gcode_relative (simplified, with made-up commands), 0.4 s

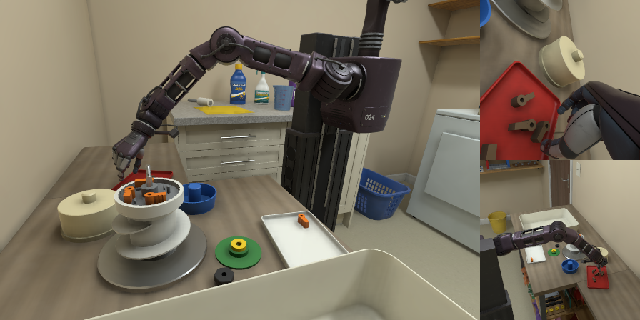R -68 -722 855, -19 -21 -96, 75 -67 0, 27, tips 13 12 105, 13 67 105, 5 37 62, -8 33 54, -18 33 49. Base. Camera 645 -721 1139, -85 41 -34, 42 91 4

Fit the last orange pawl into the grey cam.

G91 G1 X56.4 Y60.8 Z20.3 A5.8 B-4.1 C5.9 S27.3
